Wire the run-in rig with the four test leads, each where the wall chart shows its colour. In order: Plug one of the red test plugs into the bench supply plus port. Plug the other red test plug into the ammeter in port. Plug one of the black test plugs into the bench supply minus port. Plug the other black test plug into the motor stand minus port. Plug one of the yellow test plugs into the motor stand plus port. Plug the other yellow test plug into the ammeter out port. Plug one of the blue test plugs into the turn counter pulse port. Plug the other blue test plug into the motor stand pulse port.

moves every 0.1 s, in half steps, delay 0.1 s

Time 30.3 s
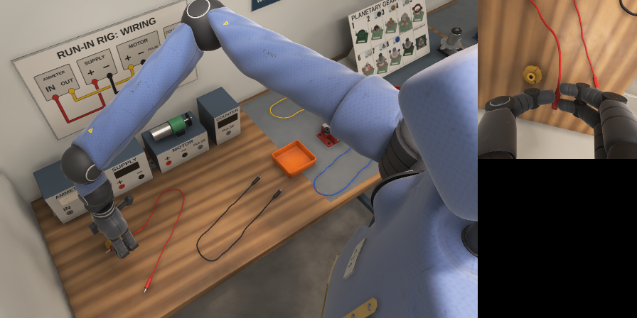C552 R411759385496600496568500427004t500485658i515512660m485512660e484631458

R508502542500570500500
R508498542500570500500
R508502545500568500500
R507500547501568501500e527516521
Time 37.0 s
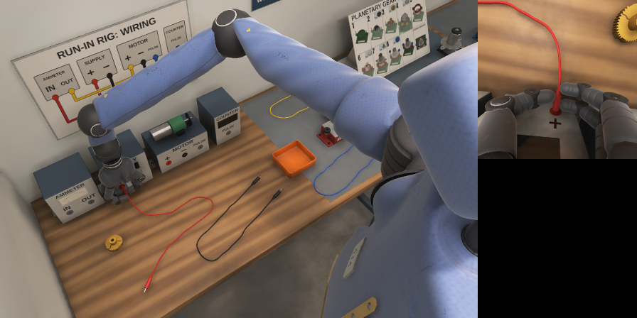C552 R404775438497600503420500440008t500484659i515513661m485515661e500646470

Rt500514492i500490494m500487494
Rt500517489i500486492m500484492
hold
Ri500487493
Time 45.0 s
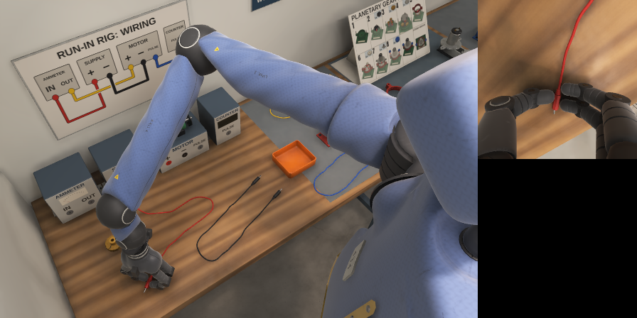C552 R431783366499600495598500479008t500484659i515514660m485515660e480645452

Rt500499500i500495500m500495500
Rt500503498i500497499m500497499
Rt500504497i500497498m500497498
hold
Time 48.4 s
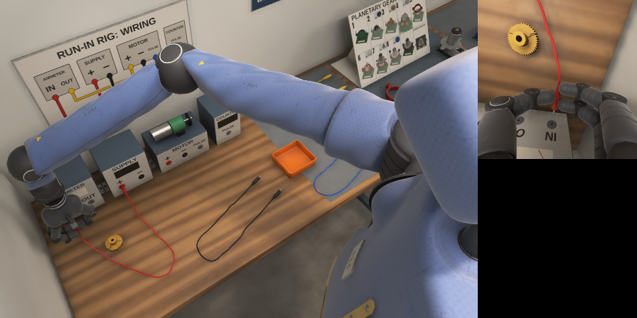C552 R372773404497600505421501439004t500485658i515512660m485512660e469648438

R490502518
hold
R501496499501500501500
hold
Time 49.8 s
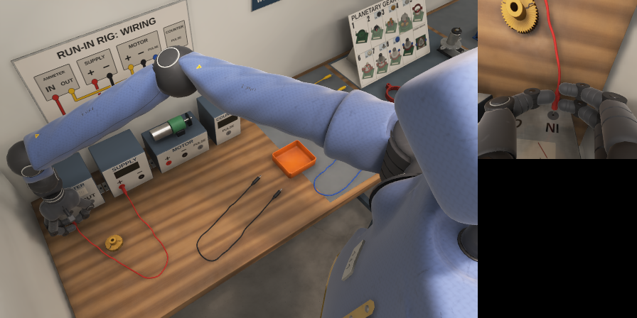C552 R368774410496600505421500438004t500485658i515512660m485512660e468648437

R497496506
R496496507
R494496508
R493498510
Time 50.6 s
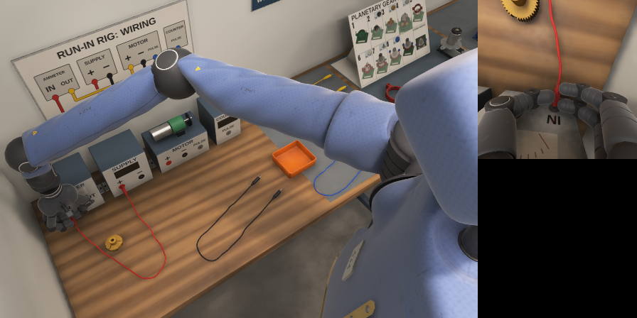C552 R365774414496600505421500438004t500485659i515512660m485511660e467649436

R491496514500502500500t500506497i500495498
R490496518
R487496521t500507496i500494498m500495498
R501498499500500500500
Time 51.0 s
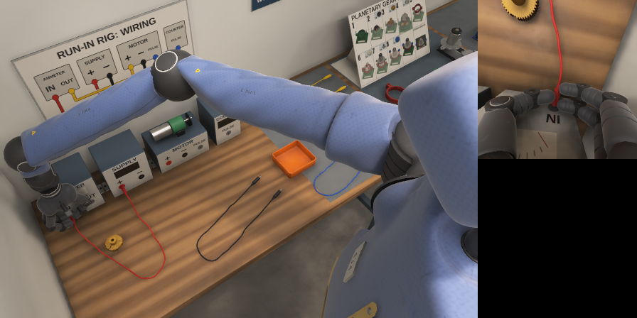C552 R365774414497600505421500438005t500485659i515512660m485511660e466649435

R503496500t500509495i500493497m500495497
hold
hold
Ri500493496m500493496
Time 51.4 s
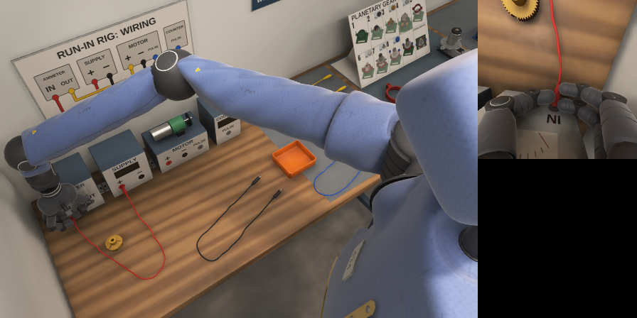C552 R365775414497600504421500438004t500485659i515512660m485511660e467649435

R500496500501500501500t500510494i500492496
hold
hold
R503496500t500508496i500494497m500494497
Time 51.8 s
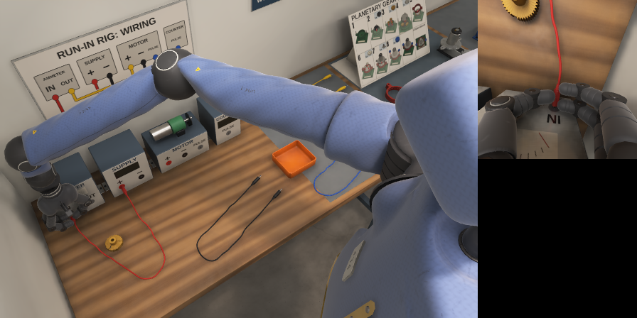C552 R365774414497600505421500438004t500485659i515511660m485511660e467649436

Rt500502499i500498499m500498499
R503496497t500499500i500501500m500501500
Rt500497500i500502500m500502500
R504500496499502499500t500496500i500504500m500504500
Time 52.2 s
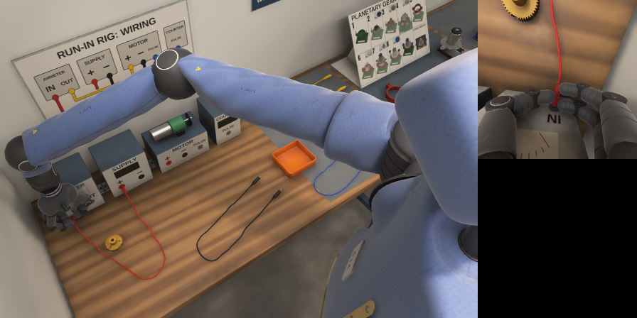C552 R365774414496600505421500438004t500485659i515512660m485512660e467649436

R506502494496504499500t500495500i500506500m500505500
R506502492t500496500i500507500m500506500
R507500493m500505500
hold
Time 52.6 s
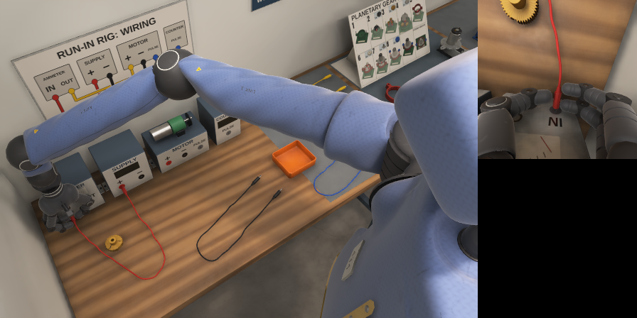C552 R366775414497600503420499440015t500480659i515517660m485517660e467650436

Ri500501500
hold
Rt500507500i500495500m500495500
Rt500506500
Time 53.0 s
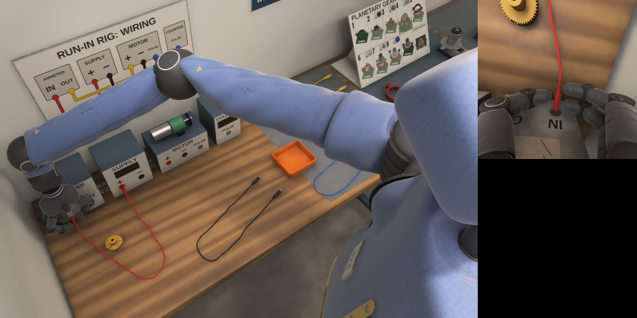C552 R367775413497600503420499440019t500479659i515520660m485520660e468650437

Rt500505499i500495500m500495500
Rt500503500i500495500m500495500
Rt500499500i500495500m500499500
Ri500495500
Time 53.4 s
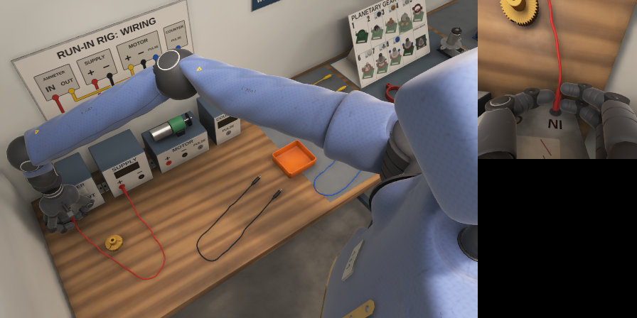C552 R366775413497600503420499440007t500484659i515514660m485515661e468650437

Rt500506496i500495497m500494497
Rt500513492i500491494m500488494
Rt500518489i500487492m500485492
Rm500485492
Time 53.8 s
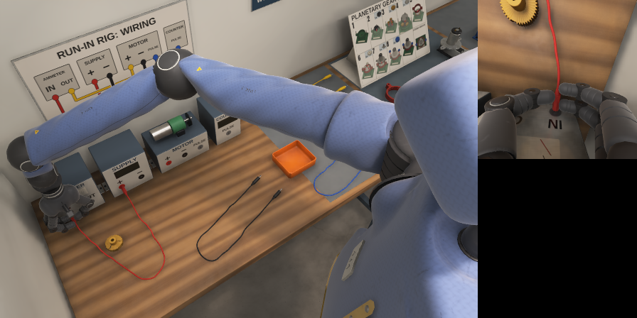C552 R366775413497600503420499440004t500485658i515511659m485513660e468650437

hold
Rt500516490
hold
Ri500487493
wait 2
R500496497499502499500
R500492497496504496500
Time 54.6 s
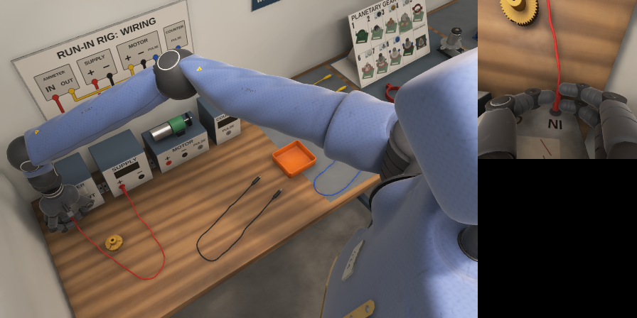C552 R367775413497600503420499440003t500486658i515511659m485513660e468650437

R499490499496504496500
R496492501
R494494506
R494494511
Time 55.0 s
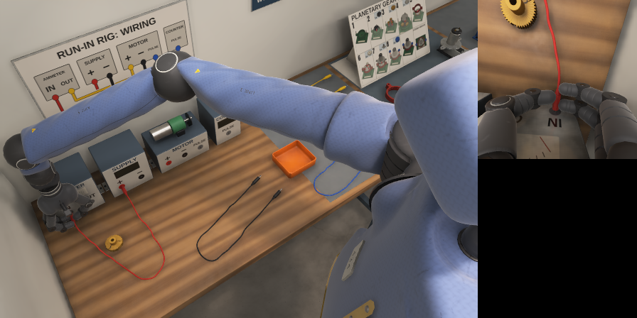C552 R366775413500600500419500441003t500486658i515511659m485512660e466650435

R493494513
R490494515500502500500
R489494517
R489494520
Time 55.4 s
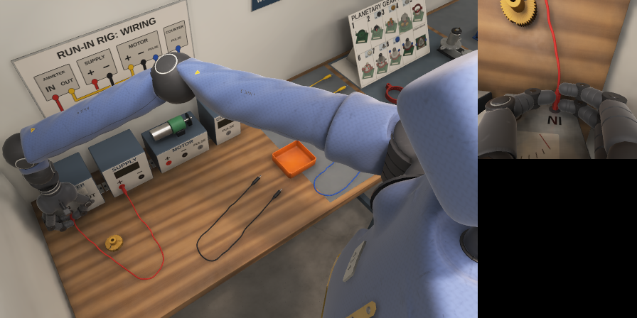C552 R365775414500600500419500442003t500486658i515511660m485512660e466651434

R489494520499500499500
R501498499500500500500
R501496499499500499500t500517489i500486492m500485491
hold
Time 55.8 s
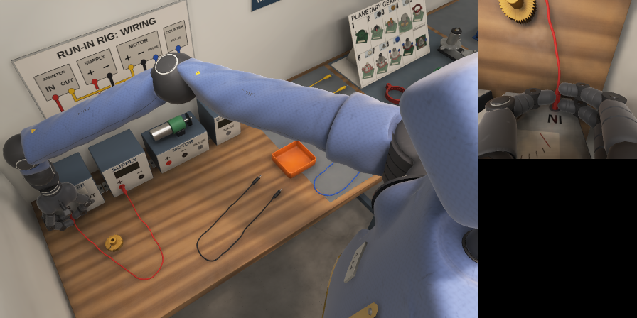C552 R365775414498600503419500442003t500486658i515511660m485512660e466651435

hold
hold
R499494501497500497500
hold
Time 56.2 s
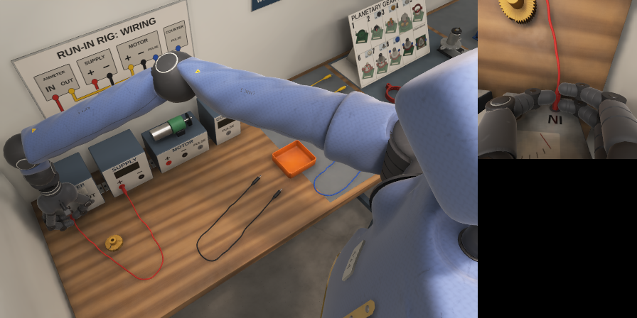C552 R365775414499600502419500442003t500486658i515511660m485512660e466650435

R501494499497500497500
R501494496
R503494494
hold
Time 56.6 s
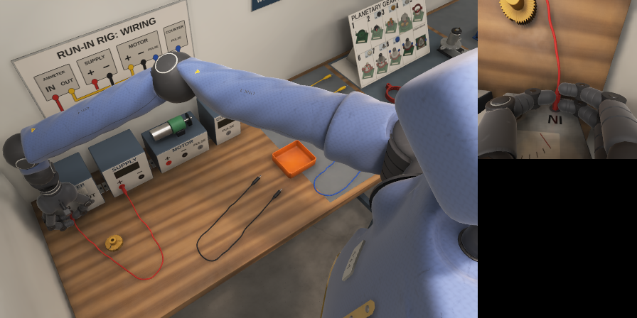C552 R365775414499600501419500442003t500486658i515511660m485512660e466650435

hold
Rt500516490i500487493m500486492
Rt500509494i500494496m500493495
R504494493t500498499i500504499m500503499
Rt500493501i500509500m500508500
R504492493t500492501i500509500m500508500
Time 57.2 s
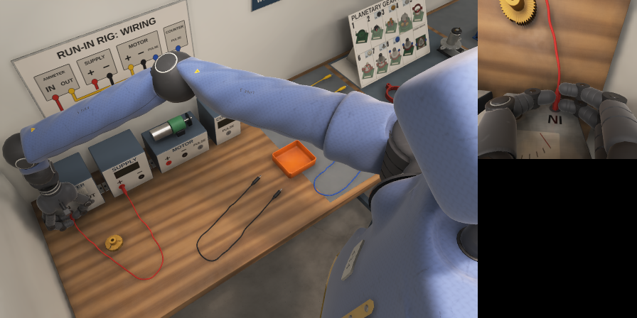C552 R366775414499600501419500442005t500485658i515512660m485513660e466650435

R506488494
R507472490t500498500i500502501
R513452482500502500500
R526434461501508501500e503450514
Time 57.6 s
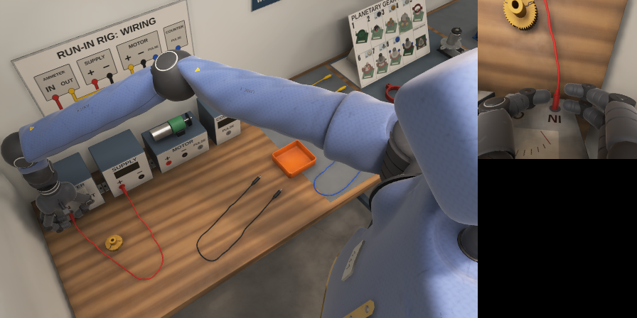C552 R366772413500600500419500442020t500478659i515520660m485520660e467649436

R541426442501514501500i500501500e506426517
R564428440504522501500t500499500e513422524
R587442448503530500500
R603466485501530499500
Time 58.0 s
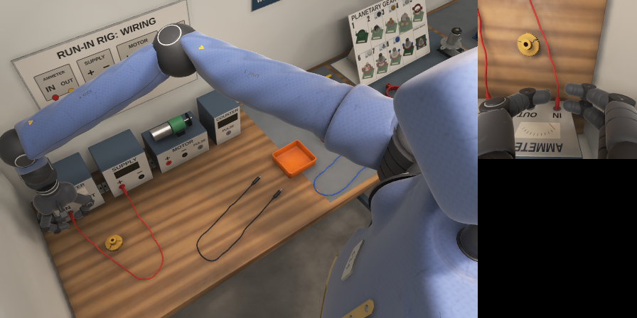C552 R375757403498600503413500451020t500478659i515521660m485521660e470634442

R614486522500528497500
R617496542500528497500
R616500543499528499500
R614498542497526497500
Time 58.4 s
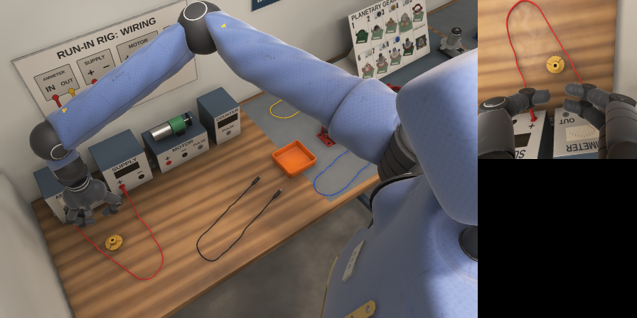C552 R398753405498600505404500471021t500477659i515521660m485521660e485632458

R618498543499526496500
R616498543500526497500
R616498543500528497500
R614498545500528497500
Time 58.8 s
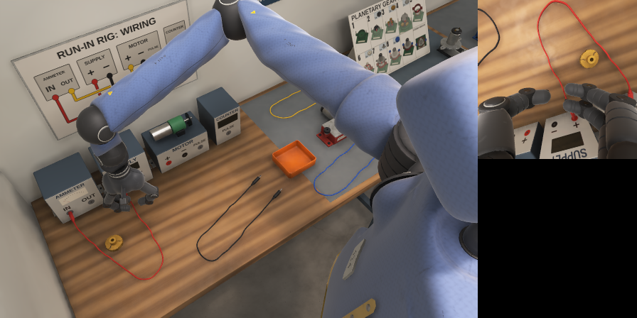C552 R423753415499600504400500490021t500477659i515521660m485521660e504634474

R614498545500526497500
R614498545500526497500
R613498543500526497500
R616498543500526497500
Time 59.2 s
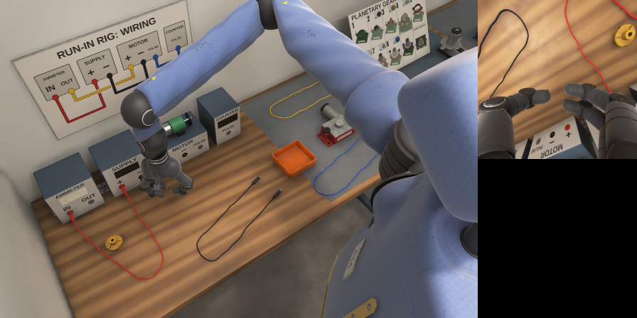C552 R448752425501600504401500511021t500477659i515521660m485521660e527636486

R613496543500526497500
R613496543500526497500
R611496542501526499500
R613498543500526500500
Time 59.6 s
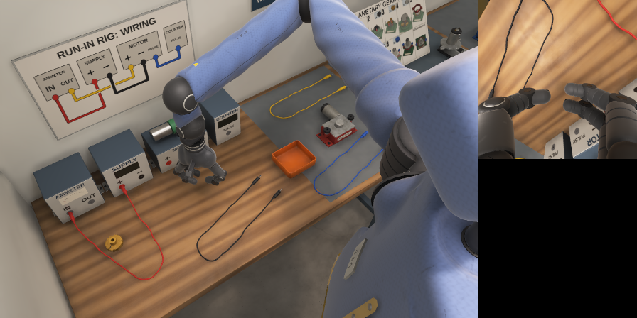C552 R473752435502600504405501530021t500477659i515521660m485521660e552638494

R611500542499526499500
R609508542500526497500
R602522540501524499500
R579550529501518499500
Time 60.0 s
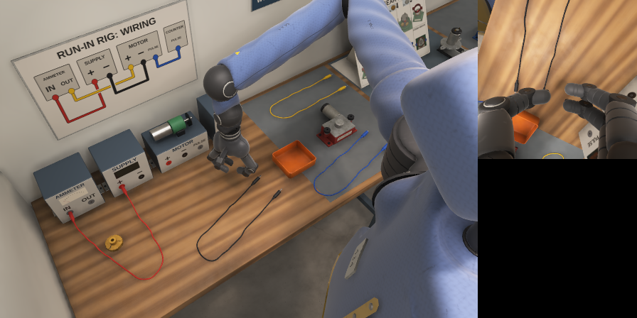C552 R498753445503600503413501549021t500477659i515521660m485521660e581638497

R554572517499512499500e535486499
R527568507500506500500e500476500
R513556504e496488499
R510534501500502500500e503500500
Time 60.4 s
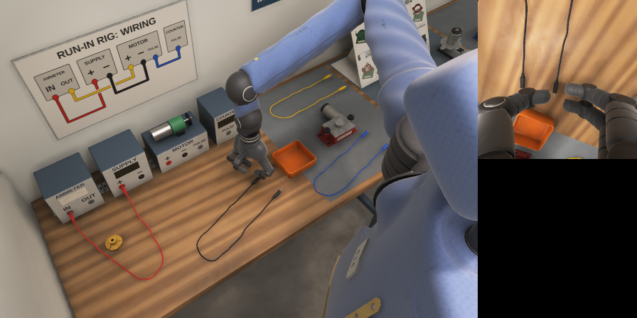C552 R510765450504600503418501557021t500477659i515521660m485521660e591637497

R506508497e508504500
hold
R503496497
hold
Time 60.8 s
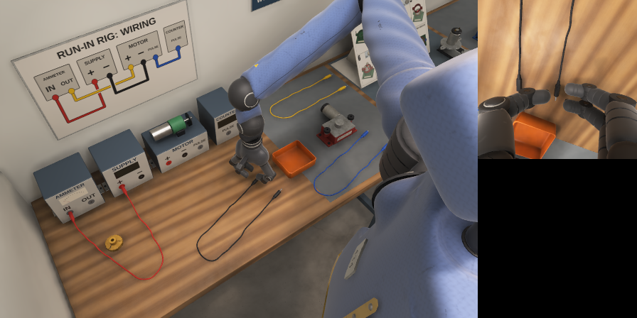C552 R511770450504600503418501557021t500477659i515521660m485521660e590637497

hold
hold
hold
hold
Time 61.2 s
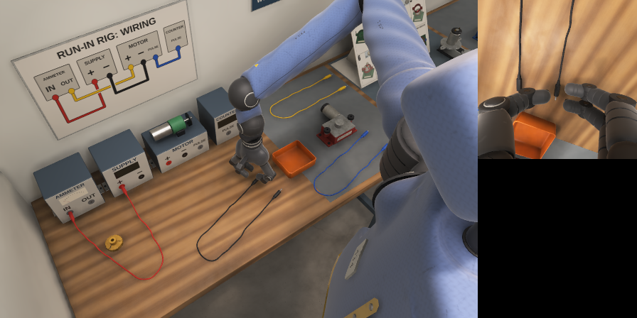C552 R511770450504600503418501557021t500477659i515521660m485521660e590637497

R503512497501500501500
R503528500503498503500
R501538501
R501542499
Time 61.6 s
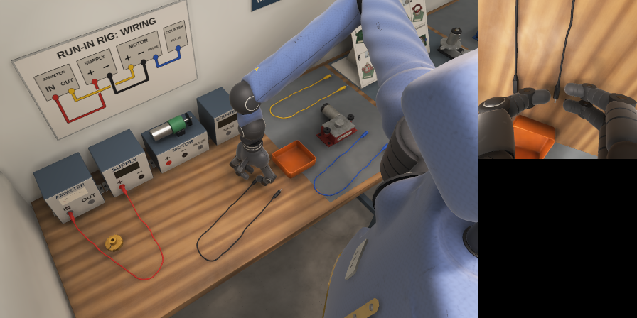C552 R511775451503600504418500557021t500477659i515521660m485521660e590638497

R501538499
R503528497
R503512497
hold
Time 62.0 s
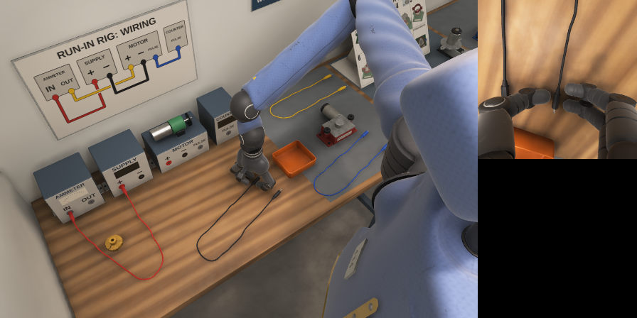C552 R511783451503600504418500557021t500477659i515521660m485521660e587641497

hold
Rt500505500i500495500m500496500
R500498497m500495500
R500498497501500499500t500505500i500495500
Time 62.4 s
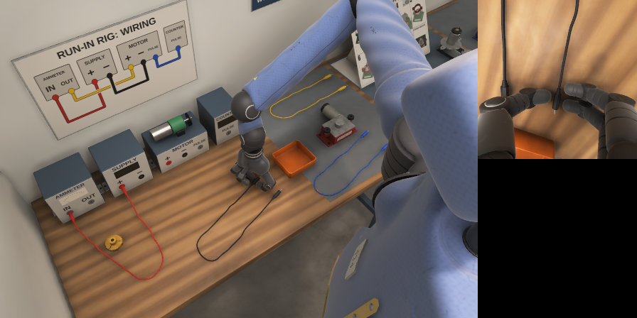C552 R511783451503600504418500557017t500480659i515519660m485519660e587641497

Rt500504500i500495500m500495500
Rt500503500i500495500m500495500
Rt500503500i500495500m500495500
Rt500504500i500495500m500495500
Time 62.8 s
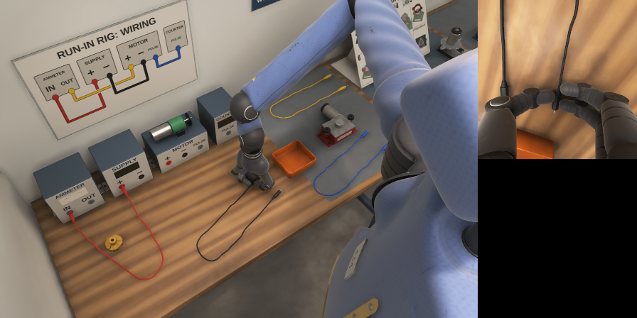C552 R511783451503600505418500557007t500484659i515513660m485513660e586641497

Rt500499500i500494500m500501500
Rt500503498i500496498m500497499
Rt500504497m500496498
hold
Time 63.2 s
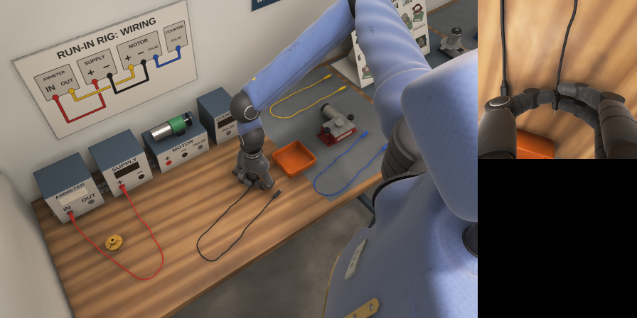C552 R511783451503600505418500557004t500484659i515510661m485512660e586641497

hold
Ri500497498
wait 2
R500474497
R500448497
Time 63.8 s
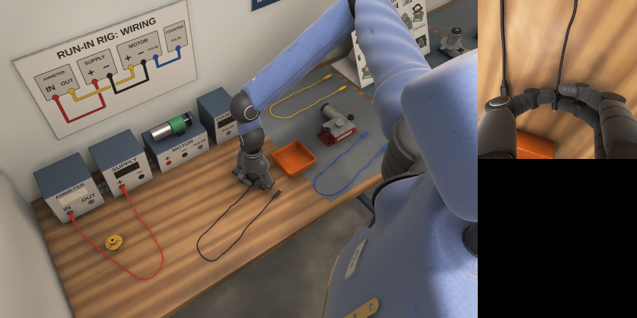C552 R511783451503600505418500557004t500485659i515511661m485512660e586641497

R499420496
R492400494500496500500e528474500
R470400487500484500500e497472500
R442410478500474500500e458472503
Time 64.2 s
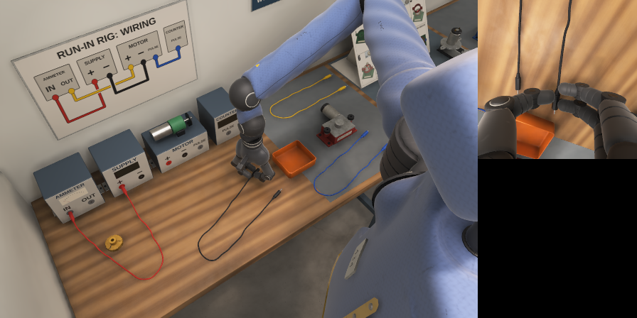C552 R510767451503600505417500556004t500485659i515511661m485512660e592637497

R414442470501462499500
R393474465501452499500
R387492462501450499500
R389498461500448500500e383490486
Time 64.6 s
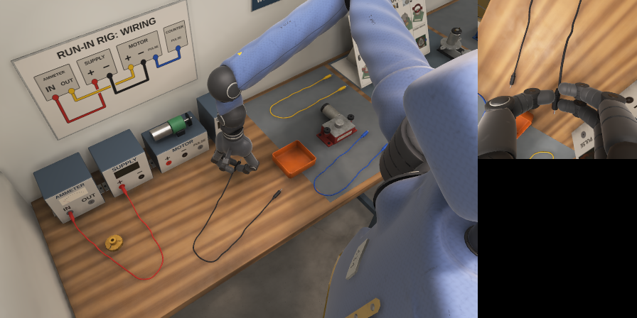C552 R493754445501600505405499531004t500485659i515511661m485512660e574632497

R391502461499448501500e388490481
R393500462499450501500e397494478
R390500462500450503500e398496474
R390502462501450501500e400500470
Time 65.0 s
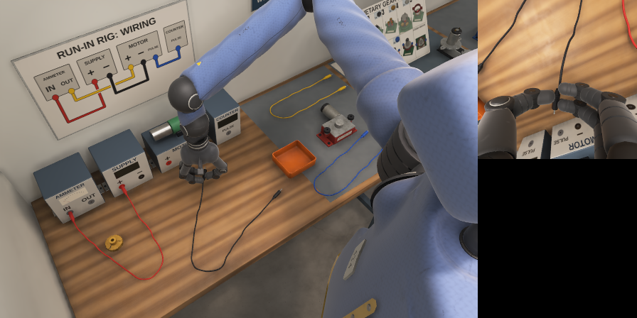C552 R468755437500600505400500492004t500485659i515511661m485512660e548630493

R387502462501448501500e398498465
R390504465499450501500e408500461
R398514477500456503500e421504465
R417532495500466503500e439522470
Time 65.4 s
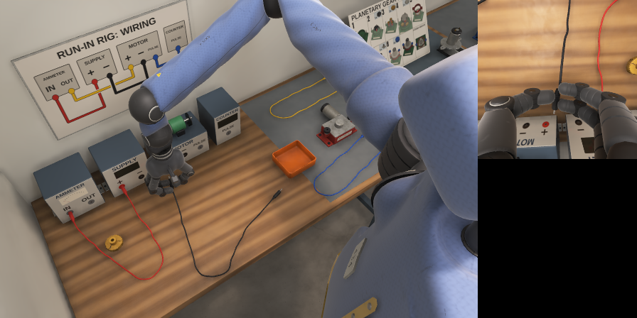C552 R443756430499600504411500455004t500485659i515511661m485512660e524628485

R438544516500480503500e462522481
R462560532
R469554542500498503500
R474546542
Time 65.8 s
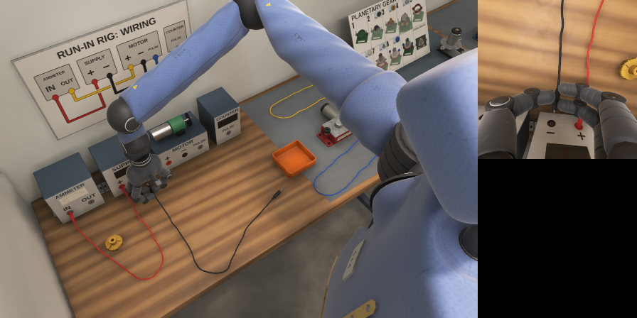C552 R428766433498600503420500440004t500485659i515511661m485512660e513633479

R480528539
R481510532
R491502517
R499498504
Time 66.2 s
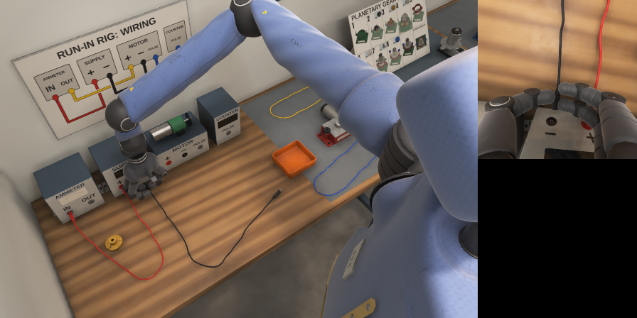C552 R422774441497600503420500440004t500485659i515511661m485512660e512637479

hold
hold
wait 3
R501498499501500501500
R500498503504500501500
